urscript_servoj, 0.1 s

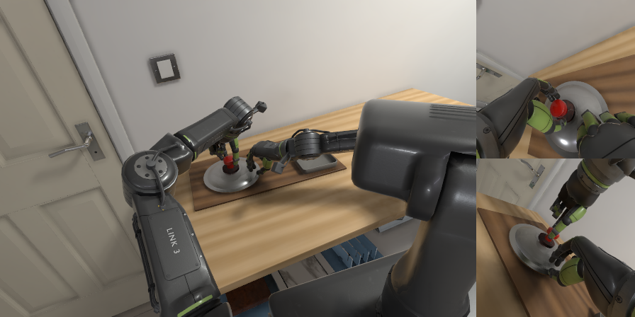R joints 102 29 -98 99 51 -40 58, 583 22 36, 35 23 -91, 73 54 42, 10, tips 15 36 124, 24 60 126, 6 60 126, -10 40 66, -21 39 60. L joints 117 14 -109 69 -98 81 -100, 624 98 77, 0 0 -100, -89 -45 0, 44, tips 15 -17 124, 24 -75 126, 7 -77 125, -10 -40 66, -21 -39 60. Torso joints 223. Base. Camera -75 172 531, 83 -12 -55, -23 -96 -14
servoj([1.7786, 0.5048, -1.7155, 1.7212, 0.8902, -0.6987, 1.0037]) # right
rq_move(230) # right
set_thumb([0.015, 0.036, 0.124]) # right
set_index([0.024, 0.060, 0.126]) # right
set_middle([0.006, 0.060, 0.126]) # right
set_ring([-0.010, 0.040, 0.066]) # right
set_little([-0.021, 0.039, 0.060]) # right
servoj([2.0444, 0.2473, -1.9084, 1.2033, -1.7052, 1.4158, -1.7388]) # left
rq_move(138) # left
set_thumb([0.015, -0.017, 0.124]) # left
set_index([0.024, -0.075, 0.126]) # left
set_middle([0.007, -0.077, 0.125]) # left
set_ring([-0.010, -0.040, 0.066]) # left
set_little([-0.021, -0.039, 0.060]) # left
set_torso([0.223])
set_base([0.000, 0.000, 0.0000])

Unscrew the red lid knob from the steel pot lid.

servoj([1.7716, 0.5020, -1.7181, 1.7178, 0.8817, -0.6968, 1.0068]) # right
rq_move(218) # right
set_thumb([0.016, 0.031, 0.126]) # right
set_index([0.023, 0.060, 0.125]) # right
servoj([2.0434, 0.2481, -1.9090, 1.2025, -1.7057, 1.4149, -1.7397]) # left
rq_move(159) # left
set_thumb([0.015, -0.021, 0.124]) # left
set_index([0.024, -0.071, 0.126]) # left
set_middle([0.007, -0.072, 0.125]) # left
set_ring([-0.010, -0.041, 0.066]) # left
